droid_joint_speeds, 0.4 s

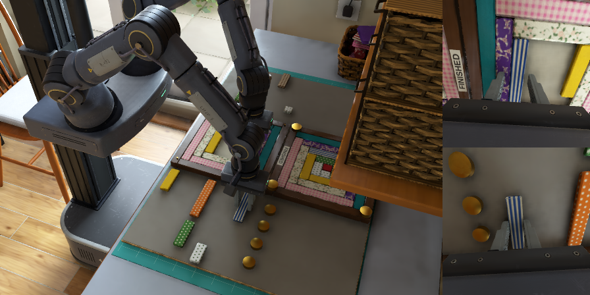R joints -11 56 -25 81 1 45 85, 557 -235 772, 0 0 -100, -100 -1 0, 24. L joints -22 62 6 80 -31 51 -42, 504 -30 786, 0 0 -100, -100 0 0, 40. Torso joints 470. Camera 785 -949 1716, -27 66 -70, 93 37 -1

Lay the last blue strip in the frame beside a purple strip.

[-0.03, -0.07, 0.01, 0.03, -0.03, 0.05, -0.05, 1.00, 0.03, -0.14, 0.00, 0.15, 0.00, -0.02, -0.01, 0.63, 0.000]
